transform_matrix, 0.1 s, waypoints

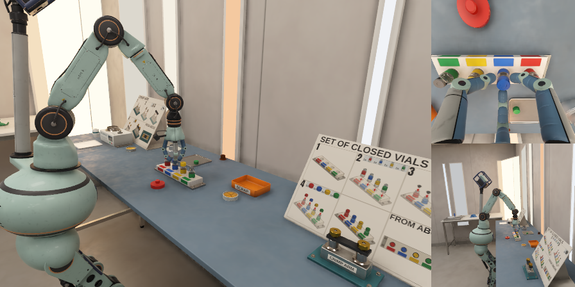R 369 -193 77, 0 1 -100, 59 81 0, 30, tips 0 -23 146, 20 11 146, -20 11 147. Base. Camera -399 -1100 491, 72 63 -28, 66 -75 2
matrix: -0.810 0.587 0.000 0.369 0.587 0.810 0.006 -0.193 0.003 0.005 -1.000 0.077; gripper: 0.030; thumb: 0.000 -0.023 0.146; index: 0.020 0.011 0.146; middle: -0.020 0.011 0.147
base: 0.000 0.000 0.000

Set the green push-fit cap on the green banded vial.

matrix: -0.808 0.589 0.001 0.369 0.589 0.808 0.005 -0.193 0.002 0.005 -1.000 0.076; gripper: 0.034; thumb: 0.000 -0.026 0.146; index: 0.022 0.013 0.146; middle: -0.023 0.013 0.147
base: 0.000 0.001 0.000
